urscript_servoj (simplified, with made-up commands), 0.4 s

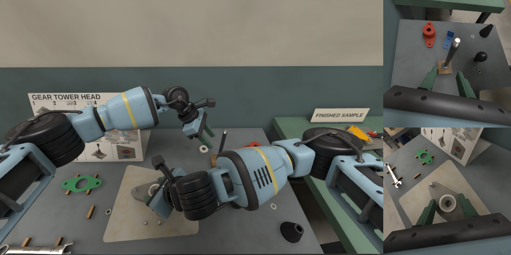R joints 98 14 -99 124 -145 64 60, 357 112 886, 32 58 -74, 87 -49 -1, 54. L joints 103 14 -85 74 -73 63 -52, 530 -71 915, -15 -59 -79, -97 25 0, 46. Torso joints 424. Base. Head 0 46. Camera 185 0 1334, 70 0 -72, 0 -100 0
right: servoj([1.7089, 0.2518, -1.7195, 2.1630, -2.5372, 1.1107, 1.0393])
right: rq_move(130)
left: servoj([1.7958, 0.2425, -1.4862, 1.2971, -1.2787, 1.1002, -0.9033])
left: rq_move(149)
set_torso([0.424])
set_base([0.000, 0.000, 0.0000])
set_head([-0.0009, 0.7989])

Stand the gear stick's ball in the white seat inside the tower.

right: servoj([1.7796, 0.3265, -1.6842, 2.2207, -2.4026, 1.0680, 0.9428])
right: rq_move(116)
left: servoj([1.7943, 0.2414, -1.4867, 1.2952, -1.2786, 1.0999, -0.9044])
